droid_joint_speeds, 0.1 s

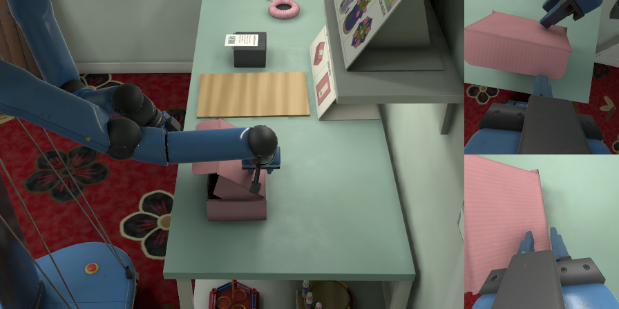R joints -3 46 44 32 -89 -87, 684 -67 121, 0 53 -85, 100 -1 0, 36. L joints -45 13 109 -23 -95 37, 493 -73 175, 56 -1 -83, -1 -100 0, 0. Torso joints 726. Base. Camera 652 -1314 1279, -2 75 -66, 100 0 -3

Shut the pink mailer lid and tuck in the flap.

[0.00, 0.00, 0.00, 0.00, 0.00, 0.00, 0.62, -0.02, -0.14, -0.17, -0.16, 0.47, 0.14, 1.00, 0.000, 0.000, 0.000, 0.00]
